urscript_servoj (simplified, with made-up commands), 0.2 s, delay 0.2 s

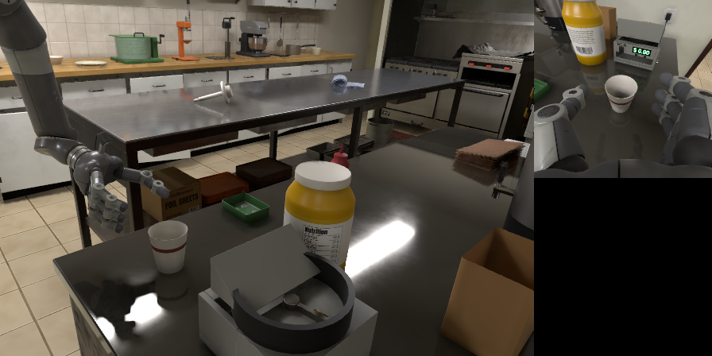R joints -102 57 14 102 -108 105 -141, 108 509 148, 93 10 -34, 10 -99 0, 114, tips 0 -70 176, 30 68 178, 0 68 178, -30 68 178. Torso joints 864. Camera 765 5 557, -49 78 -39, 83 55 5
servoj([-1.7790, 0.9975, 0.2490, 1.7833, -1.8849, 1.8355, -2.4651])
rq_move(63)
set_thumb([0.000, -0.070, 0.176])
set_index([0.030, 0.068, 0.178])
set_middle([0.000, 0.068, 0.178])
set_ring([-0.030, 0.068, 0.178])
set_torso([0.864])

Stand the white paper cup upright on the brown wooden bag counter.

halt
